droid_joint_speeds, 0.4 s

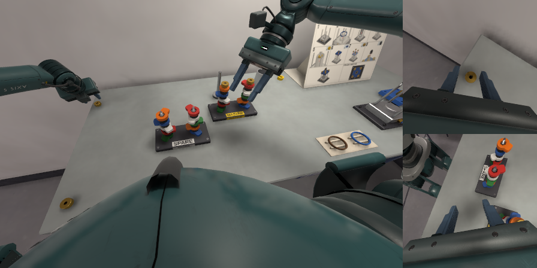R joints 120 57 -115 102 141 -82 98, 394 -192 194, -29 50 -82, 87 50 0, 54. L joints 101 42 -124 71 -106 46 62, 670 368 44, 55 20 -81, 34 -94 0, 44. Torso joints 358. Base. Head -11 53. Camera 102 -14 427, 58 -12 -80, -20 -98 0

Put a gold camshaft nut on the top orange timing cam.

[0.00, 0.00, 0.00, 0.00, 0.00, 0.00, 0.00, 0.51, -0.01, -0.01, 0.00, -0.01, 0.01, 0.00, 0.00, 0.60, 0.000, 0.000, 0.000, 0.000, 0.00, 0.00]
